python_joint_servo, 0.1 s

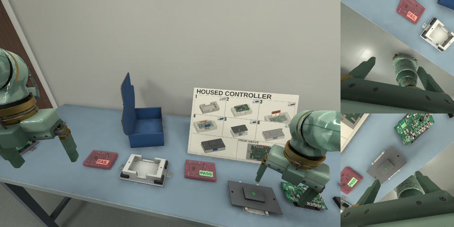R joints 100 81 -91 130 124 -108 132, 370 -350 120, 0 0 -100, -75 -66 0, 93. L joints 126 52 -101 111 146 -114 95, 456 242 242, 0 0 -100, 0 -100 0, 110. Torso joints 277. Base. Head -8 32. Camera 180 -13 514, 84 -12 -53, -14 -99 0
right.servo_j([1.744, 1.419, -1.597, 2.268, 2.156, -1.887, 2.306])
right.gripper.move(0.093)
left.servo_j([2.196, 0.906, -1.763, 1.929, 2.547, -1.997, 1.666])
left.gripper.move(0.110)
torso.move(0.277)
base.move(0.000, 0.000, 0.000)
head.move(-0.145, 0.557)

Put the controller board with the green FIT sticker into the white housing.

right.servo_j([1.727, 1.501, -1.598, 2.192, 2.138, -1.867, 2.461])
right.gripper.move(0.090)
